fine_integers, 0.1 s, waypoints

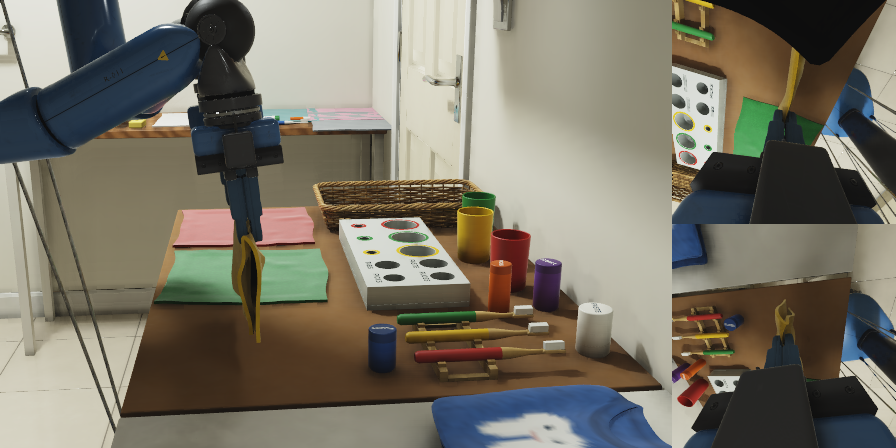R 497 -160 180, 14 -5 -99, -90 -42 -11, 4. L 422 2 179, 14 -4 -99, -90 -42 -11, 7. Base. Camera 813 -1026 447, -23 93 -27, 97 24 0
49673,-15997,17960,-26061,16795,-2223,448,42199,200,17903,-26068,16686,-2179,657,0,0,0

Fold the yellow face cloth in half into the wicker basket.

49737,-16023,17885,-26076,16859,-2103,273,42197,208,17882,-26067,16740,-2055,755,39,-36,6
